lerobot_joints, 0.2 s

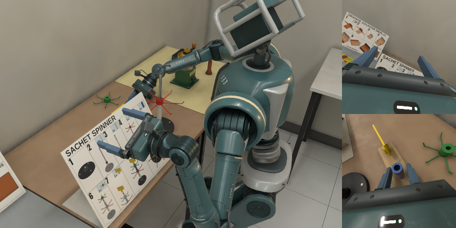R joints 63 49 -86 79 -58 31 -60, 577 -179 38, 39 68 -62, 87 -50 0, 39. L joints -8 39 70 141 -96 74 15, 338 416 404, 98 -16 -7, -13 -95 29, 110. Torso joints 372. Base. Camera -36 1087 1004, 25 -77 -58, -94 -34 5
{"right_j1.pos": 63.5, "right_j2.pos": 49.2, "right_j3.pos": -86.2, "right_j4.pos": 78.8, "right_j5.pos": -58.2, "right_j6.pos": 31.3, "right_j7.pos": -60.3, "right_grip.pos": 35, "left_j1.pos": -7.7, "left_j2.pos": 38.7, "left_j3.pos": 70.4, "left_j4.pos": 141.1, "left_j5.pos": -96.0, "left_j6.pos": 74.2, "left_j7.pos": 15.0, "left_grip.pos": 100, "t1.pos": 372.2, "forward.pos": 0.0, "left.pos": 0.0, "turn_left.pos": 0.0}

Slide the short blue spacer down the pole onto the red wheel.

{"right_j1.pos": 63.2, "right_j2.pos": 48.7, "right_j3.pos": -86.0, "right_j4.pos": 78.2, "right_j5.pos": -58.1, "right_j6.pos": 31.4, "right_j7.pos": -60.7, "right_grip.pos": 0, "left_j1.pos": -7.7, "left_j2.pos": 38.7, "left_j3.pos": 70.4, "left_j4.pos": 141.1, "left_j5.pos": -96.0, "left_j6.pos": 74.2, "left_j7.pos": 15.0, "left_grip.pos": 100, "t1.pos": 372.2, "forward.pos": 0.0, "left.pos": 0.1, "turn_left.pos": 0.0}
